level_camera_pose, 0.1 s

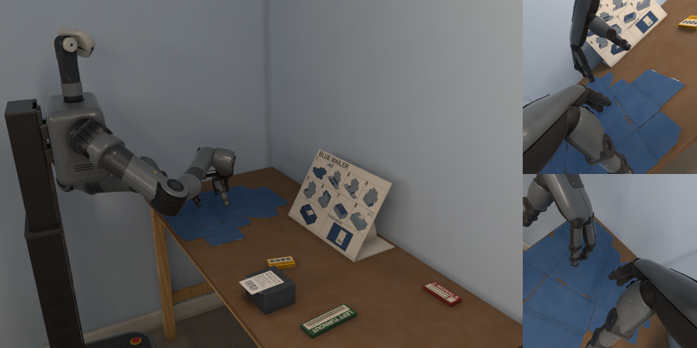R -165 818 1772, 14 99 5, -32 0 95, 96, tips 17 -13 122, 29 106 123, 6 107 125, -18 107 121. L -320 860 1778, 10 99 6, -92 12 -38, 96, tips 17 13 122, 29 -106 123, 6 -107 125, -18 -107 121. Base. Camera 1759, -1 38 93, 100 2 0
R459704693514599505468500595096t500500500i500500500m500500500r500500500 L420715695510599506408512462096t500500500i500500500m500500500r500500500 B500500500

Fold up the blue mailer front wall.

B500500525
